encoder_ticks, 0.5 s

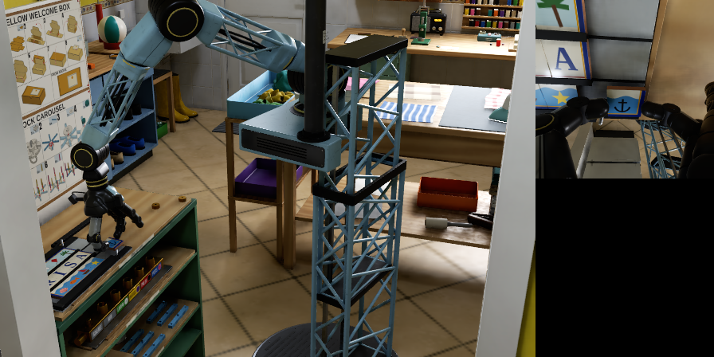R joints -73 58 -23 100 40 37 97, 409 534 41, -10 -6 -99, 30 -96 3, 41, tips 0 -33 158, 30 113 166, 0 32 160, -30 113 166. Torso joints 687. Base. Camera -978 1643 978, 55 -74 -40, -80 -59 -1
1217,2710,1783,3189,2505,2468,3151,41,0,-33,158,30,113,166,0,32,160,-30,113,166,687,0,0,2048

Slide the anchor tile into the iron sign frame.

1218,2717,1790,3193,2511,2446,3145,37,0,-31,158,30,117,163,0,30,159,-30,116,164,687,0,0,2048
